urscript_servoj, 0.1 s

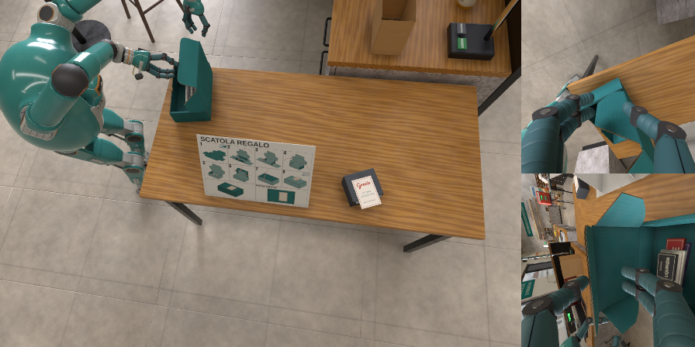R joints 151 40 -111 124 -116 77 126, 505 -22 259, 84 -9 -54, -54 4 -84, 46, tips 0 -36 145, 12 27 147, -12 27 147. L joints 115 52 -80 57 -66 95 -7, 604 183 214, -10 -19 -98, 78 -62 5, 38, tips 0 28 146, 12 -27 146, -12 -27 147. Torso joints 437. Base. Camera 848 -891 1364, -4 34 -94, 99 -11 -8
servoj([2.6357, 0.6899, -1.9403, 2.1705, -2.0285, 1.3508, 2.2078]) # right
rq_move(162) # right
set_thumb([0.000, -0.036, 0.145]) # right
set_index([0.012, 0.027, 0.147]) # right
set_middle([-0.012, 0.027, 0.147]) # right
servoj([2.0014, 0.9099, -1.4028, 0.9946, -1.1459, 1.6646, -0.1260]) # left
rq_move(178) # left
set_thumb([0.000, 0.028, 0.146]) # left
set_index([0.012, -0.027, 0.146]) # left
set_middle([-0.012, -0.027, 0.147]) # left
set_torso([0.437])
set_base([0.000, 0.000, 0.0000])

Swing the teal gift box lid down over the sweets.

servoj([2.6415, 0.9319, -1.9117, 2.2136, -1.8661, 1.2118, 1.9337]) # right
rq_move(174) # right
set_thumb([0.000, -0.029, 0.145]) # right
set_middle([-0.012, 0.028, 0.147]) # right
servoj([2.0012, 0.9086, -1.4035, 0.9938, -1.1465, 1.6643, -0.1256]) # left
rq_move(177) # left
set_thumb([0.000, 0.029, 0.146]) # left
set_base([0.000, 0.000, -0.0002])
